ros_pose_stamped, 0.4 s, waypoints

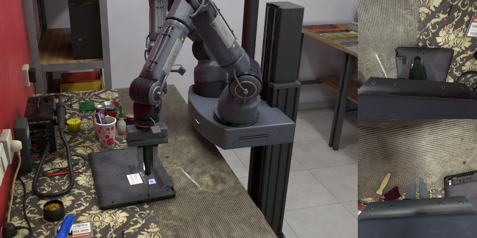R 305 -36 122, 0 0 -100, 8 100 0, 8. L 423 397 128, 0 0 -100, 100 1 0, 26. Base. Camera 588 1452 747, -22 -89 -41, -97 23 1
right_pose: {position: {x: 0.3046, y: -0.0361, z: 0.1220}, orientation: {x: 0.038, y: 0.999, z: 0.001, w: 0.001}}
right_gripper: {position: 0.0076}
left_pose: {position: {x: 0.4226, y: 0.3970, z: 0.1283}, orientation: {x: 0.705, y: 0.709, z: 0.000, w: 0.000}}
left_gripper: {position: 0.0262}
base: {forward: 0.0000, left: 0.0000, turn_left: 0.000}

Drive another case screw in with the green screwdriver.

right_pose: {position: {x: 0.3045, y: -0.0359, z: 0.1220}, orientation: {x: 0.038, y: 0.999, z: 0.000, w: 0.001}}
right_gripper: {position: 0.0088}
left_pose: {position: {x: 0.4229, y: 0.3969, z: 0.1315}, orientation: {x: 0.705, y: 0.709, z: 0.000, w: 0.000}}
left_gripper: {position: 0.0000}
base: {forward: -0.0001, left: 0.0000, turn_left: 0.000}
